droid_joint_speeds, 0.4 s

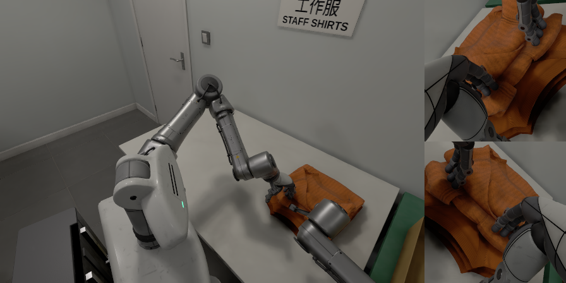R joints 67 59 -65 138 52 -81 75, 544 -115 86, -5 -2 -100, 95 32 -5, 79, tips 11 3 134, 25 97 136, 6 99 135, -11 99 132. L joints 107 51 -110 135 50 -61 108, 538 39 82, -5 1 -100, -97 23 6, 79, tips 11 -3 134, 25 -98 135, 6 -98 136, -11 -100 131. Torso joints 589. Base. Camera 52 -257 792, 40 67 -63, 85 -53 -2

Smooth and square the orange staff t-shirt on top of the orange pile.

[0.16, 0.01, 0.10, -0.05, 0.29, -0.11, 0.05, 0.24, 0.000, 0.000, 0.000, 0.001, 0.003, -0.001, 0.000, 0.000, 0.000, 0.000, 0.000, 0.000, 0.17, 0.07, 0.04, -0.03, 0.32, 0.06, -0.12, 0.24, 0.000, 0.000, 0.000, 0.000, 0.000, 0.000, 0.000, 0.000, 0.000, 0.000, 0.000, 0.000, 0.004, 0.000, 0.000, 0.000]
